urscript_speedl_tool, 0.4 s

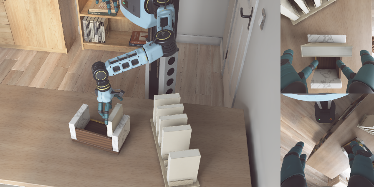R -165 793 1596, 0 100 0, 55 0 -84, 112, tips 19 -66 131, 19 66 131, -19 66 131, -19 -66 131. L -132 1101 1157, 16 98 -7, -34 -1 -94, 112, tips 18 84 121, 19 -85 119, -19 -32 131, -19 33 132. Base. Camera 1299, 0 65 76, 100 0 0

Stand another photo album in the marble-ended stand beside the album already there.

speedl(in_tool([0.000, 0.000, 0.000, 0.00, 0.00, 0.00]), a=5) # right
rq_move(0) # right
set_thumb([0.000, 0.000, 0.000]) # right
set_index([0.000, 0.000, 0.000]) # right
set_middle([0.000, 0.000, 0.000]) # right
set_ring([0.000, 0.000, 0.000]) # right
speedl(in_tool([0.055, -0.043, -0.079, -0.01, -0.04, 0.18]), a=5) # left
rq_move(0) # left
set_thumb([0.000, -0.031, 0.023]) # left
set_index([0.000, 0.027, 0.021]) # left
set_middle([0.000, -0.036, -0.013]) # left
set_ring([0.000, 0.037, -0.013]) # left
set_base([0.000, 0.000, 0.000])
